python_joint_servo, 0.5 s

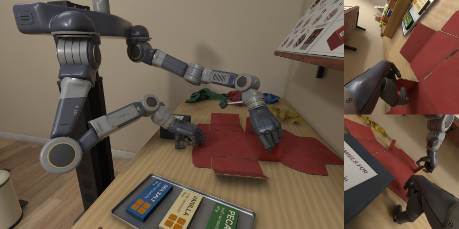R joints 71 34 -120 121 -8 -65 51, 412 -72 6, 23 6 -97, 94 24 24, 31, tips 16 15 107, 16 79 108, 6 44 74, -10 40 66, -21 39 60. L joints -3 71 -67 39 76 -49 -58, 667 -91 52, 37 5 -93, -13 99 0, 18, tips 17 -23 106, 17 -68 108, 6 -44 74, -10 -40 66, -22 -39 60. Torso joints 532. Base. Camera 525 -714 378, -27 90 -34, 96 28 -1
right.servo_j([1.238, 0.597, -2.099, 2.109, -0.144, -1.142, 0.887])
right.gripper.move(0.031)
right.move_thumb(0.016, 0.015, 0.107)
right.move_index(0.016, 0.079, 0.108)
right.move_middle(0.006, 0.044, 0.074)
right.move_ring(-0.010, 0.040, 0.066)
right.move_little(-0.021, 0.039, 0.060)
left.servo_j([-0.052, 1.239, -1.167, 0.679, 1.334, -0.853, -1.015])
left.gripper.move(0.018)
left.move_thumb(0.017, -0.023, 0.106)
left.move_index(0.017, -0.068, 0.108)
left.move_middle(0.006, -0.044, 0.074)
left.move_ring(-0.010, -0.040, 0.066)
left.move_little(-0.022, -0.039, 0.060)
torso.move(0.532)
base.move(0.000, 0.000, 0.000)

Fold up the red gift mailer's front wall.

left.gripper.move(0.007)
left.move_thumb(0.018, -0.030, 0.107)
left.move_index(0.019, -0.059, 0.108)
